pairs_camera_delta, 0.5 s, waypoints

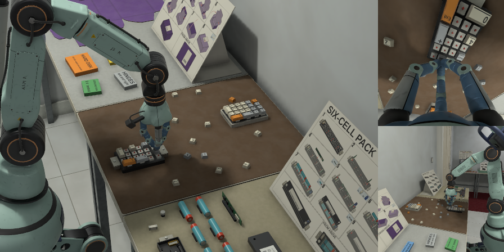R -94 50 1826, 0 80 60, -22 -58 78, 0, tips 0 -8 147, 7 3 147, -6 3 147. Base. Camera 1199, 1 -80 -61

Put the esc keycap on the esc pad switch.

position x=+126 y=-102 z=+117 rotation rx=+0.5 ry=+9.3 rz=+6.8 grip=+27 thumb thumb_x=+0 thumb_y=-14 thumb_z=-1 index index_x=+12 index_y=+7 index_z=-1 middle middle_x=-13 middle_y=+7 middle_z=-1 | base forward=+0 left=+0 turn_left=+0.0
